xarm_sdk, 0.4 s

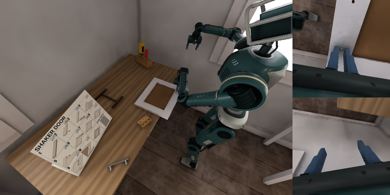R 445 -444 1053, 9 -21 -97, 91 41 0, 75. L 386 -86 834, 0 1 -100, 100 3 0, 13. Base. Camera 211 807 1719, 32 -57 -75, -86 -51 2
right.set_servo_cartesian([444.6, -443.7, 1052.8, 180.0, 13.1, 114.4])
right.set_gripper_position(576)
left.set_servo_cartesian([386.5, -86.0, 834.4, 179.7, -0.4, 91.9])
left.set_gripper_position(97)
base.move(0.0, 0.0, 0.0)

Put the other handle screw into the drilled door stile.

right.set_servo_cartesian([444.8, -443.8, 1052.7, 179.9, 13.1, 114.4])
left.set_servo_cartesian([386.8, -85.4, 841.2, 179.7, -0.3, 91.9])
left.set_gripper_position(142)
